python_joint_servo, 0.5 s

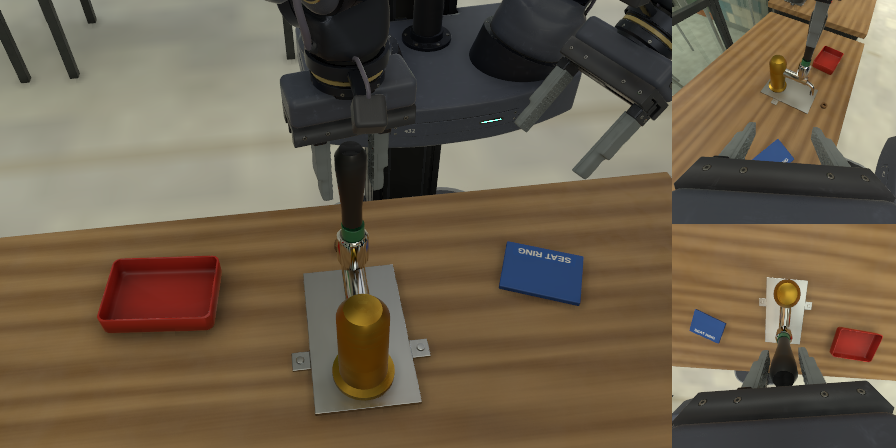R joints 30 42 69 74 -56 100 -154, 519 -234 230, 0 0 -100, 11 -99 0, 40. L joints -22 23 -6 99 30 41 104, 493 -8 220, 23 -66 -72, -94 -34 0, 79. Torso joints 456. Camera 973 -305 658, -68 8 -73, 16 99 -4
right.servo_j([0.532, 0.736, 1.204, 1.283, -0.972, 1.738, -2.694])
right.gripper.move(0.040)
left.servo_j([-0.386, 0.408, -0.106, 1.733, 0.525, 0.715, 1.813])
left.gripper.move(0.079)
torso.move(0.456)

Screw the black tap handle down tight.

right.servo_j([0.532, 0.736, 1.203, 1.284, -0.972, 1.736, -2.690])
right.gripper.move(0.020)
